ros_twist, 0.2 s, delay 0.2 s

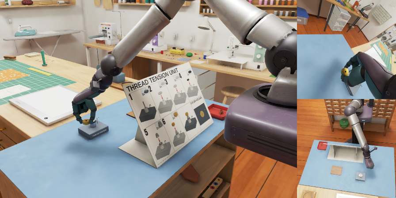R 644 205 122, -1 -2 -100, 85 53 -1, 11, tips 15 28 124, 16 63 126, 6 45 63, -10 43 56, -22 42 51. Base. Camera -51 661 546, 60 -70 -39, -76 -65 -1

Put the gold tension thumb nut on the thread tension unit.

twist: {linear: {x: 0.097, y: -0.110, z: -0.014}, angular: {x: 0.01, y: 0.00, z: 0.67}}
gripper: {position: 0.000}
thumb: {thumb_x: 0.000, thumb_y: 0.000, thumb_z: 0.000}
index: {index_x: 0.000, index_y: 0.000, index_z: 0.000}
middle: {middle_x: 0.000, middle_y: 0.000, middle_z: 0.000}
ring: {ring_x: 0.000, ring_y: 0.000, ring_z: 0.000}
little: {little_x: 0.000, little_y: 0.000, little_z: 0.000}
cmd_vel: {linear: {x: 0.000, y: 0.000}, angular: {z: 0.00}}
